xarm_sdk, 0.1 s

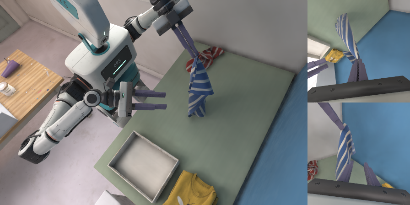R 493 -83 401, 75 58 -34, 61 -79 0, 42. L 533 86 513, 65 -14 -74, 52 79 31, 3. Base. Camera 770 -321 1004, -43 30 -85, 80 57 -20
right.set_servo_cartesian([492.5, -83.1, 401.1, -179.8, -70.4, 37.5])
right.set_gripper_position(279)
left.set_servo_cartesian([533.1, 86.1, 513.4, 157.4, 36.2, 132.9])
left.set_gripper_position(17)
base.move(0.0, 0.0, 0.0)

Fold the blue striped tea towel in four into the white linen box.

right.set_servo_cartesian([495.2, -71.5, 407.1, -179.8, -70.4, 34.0])
left.set_servo_cartesian([536.5, 79.2, 514.3, 156.8, 36.4, 138.6])
left.set_gripper_position(35)
base.move(-0.2, -0.1, 0.0)
